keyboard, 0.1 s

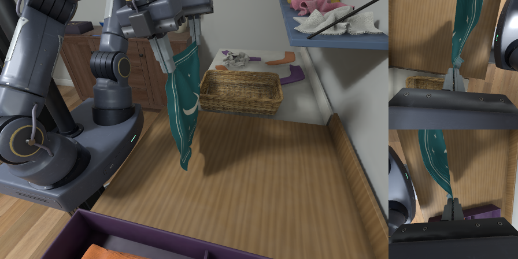R -62 167 426, 20 98 6, 93 -17 -32, 2. L 0 193 681, 6 96 -27, -97 13 22, 2. Base. Camera 515, -3 62 78, 100 4 0

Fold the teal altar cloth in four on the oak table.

R> a5 f1 q1 x2 L> a3 r4 w1 i1 l1 x2
